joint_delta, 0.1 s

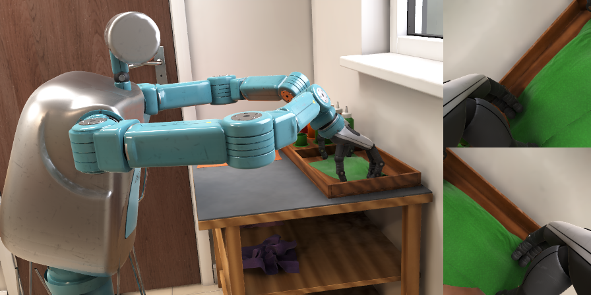R joints 113 22 -89 80 56 -74 66, 724 -96 24, 2 0 -100, 100 -5 2, 49, tips 15 15 125, 21 79 125, 4 78 125. L joints 110 23 -84 78 56 -72 56, 733 99 24, 2 0 -100, -100 5 -2, 49, tips 15 -15 124, 21 -79 125, 4 -79 125. Torso joints 71. Base. Camera 359 -1169 442, 4 96 -28, 99 -7 -9

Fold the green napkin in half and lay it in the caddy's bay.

R497496500489507500492499t501500499i500500500m501500500 L497497499493504500496499t500499500i499500500m500500501
